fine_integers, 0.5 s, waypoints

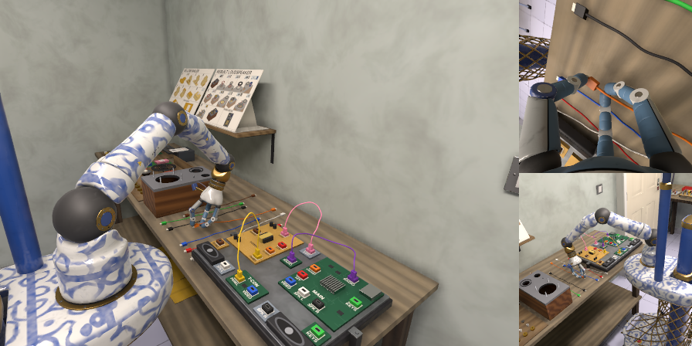R 449 285 33, -40 3 -92, 91 -6 -40, 20, tips 0 -39 147, 7 3 146, -7 4 146. Base. Camera 17 -637 588, 57 75 -33, 80 -60 2
44900,28463,3276,-20537,-19151,3949,1969,0,-3853,14703,669,320,14568,-667,362,14559,0,0,0

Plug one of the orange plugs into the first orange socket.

42011,27832,4225,-18012,-17031,6911,1874,0,-3988,14706,566,344,14478,-534,332,14493,-5,-3,0
